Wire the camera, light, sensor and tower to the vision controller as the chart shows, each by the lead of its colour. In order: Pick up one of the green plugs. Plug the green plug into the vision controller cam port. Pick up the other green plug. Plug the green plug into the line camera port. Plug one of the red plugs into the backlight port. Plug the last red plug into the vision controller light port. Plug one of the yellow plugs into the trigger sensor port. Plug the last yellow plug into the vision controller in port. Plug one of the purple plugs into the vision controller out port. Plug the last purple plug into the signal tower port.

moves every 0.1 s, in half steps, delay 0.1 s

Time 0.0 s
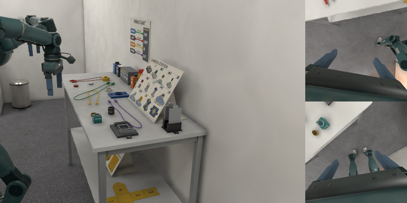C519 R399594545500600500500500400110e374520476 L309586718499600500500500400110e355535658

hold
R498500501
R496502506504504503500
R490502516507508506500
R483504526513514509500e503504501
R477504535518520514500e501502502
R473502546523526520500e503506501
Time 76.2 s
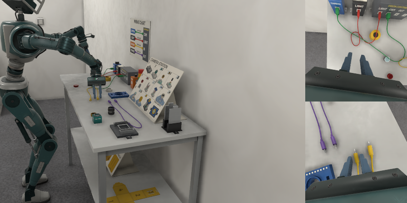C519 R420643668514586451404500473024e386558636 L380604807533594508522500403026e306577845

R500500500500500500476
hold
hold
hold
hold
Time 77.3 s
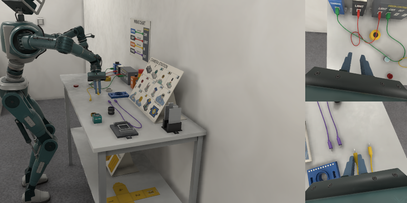C519 R421632670516587453405500468011e385555633 L380604806533594508522500403026e306577845

R539416565497450499500e509462524
R543436573497444499500e511468532
R545456576500442500500
R545472578500440500500
R544482579499440498500
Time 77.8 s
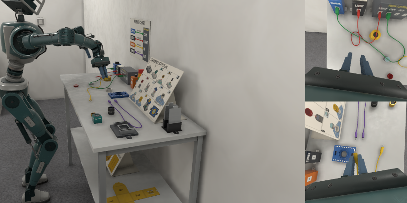C519 R431614688535587464429499430011e387546640 L380604807533594508522500403026e306578845

R542492580501438497500
R542496580502440499500e510496526
R542500580500440500500e511498528
R540502581500440500500e511504528
R538504577502442499500e510510526
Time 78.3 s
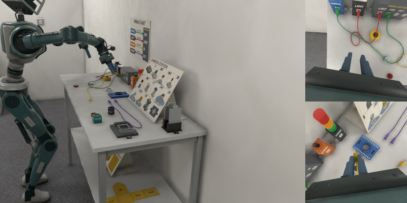C519 R443611709549587488476499403011e390545648 L380604806533594508522500403026e306577845

R535506570501448497500e509506529
R532508563501452497500
R526508556500458500500
R521508545500466500500
R517510536502474499500
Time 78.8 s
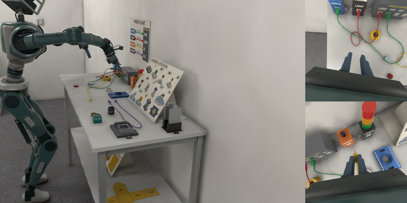C519 R452613727549586511523499403011e392547655 L380604807533594508522500403026e306577845

R512508525502480499500
R508504518500486500500
R504502509500492500500
hold
hold
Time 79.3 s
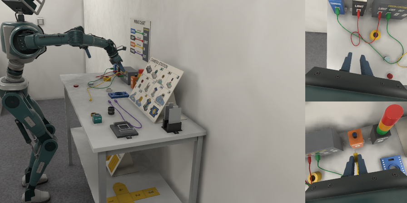C519 R455614733546586520539500408011e393550659 L380604807533594508522500403026e306577845

hold
R506526499
R510552498
R512570497
R514570498e505532515
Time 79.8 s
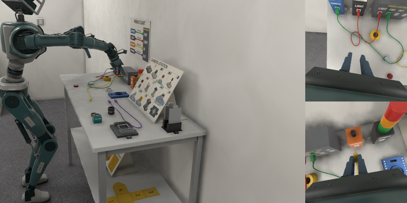C519 R456622733546587520539500408011e394553660 L380604806533594508522500403026e306577845

R515562499e502528519
R516546501501500497500e503522516
R515530504
R518510505
R511500504
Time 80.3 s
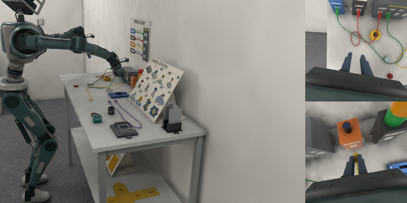C519 R460634733547586520539500408011e395560664 L380604807533594508522500403026e306578845

hold
R500500500
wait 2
R503500501
R506502504
R509502505
R509500505
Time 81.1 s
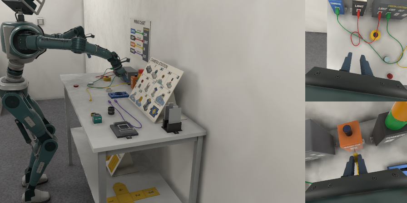C519 R462634734547586520539500408011e395561666 L380604806533594508522500403026e306577845

R511498504
R512500503
R513500505
R516500506
R516500506
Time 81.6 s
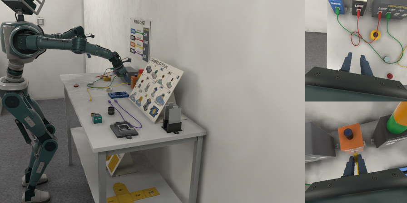C519 R464634735546586520540500408011e395562668 L380604806533594508522500403026e306577845

R519500507
R521500508
R524500509
hold
hold
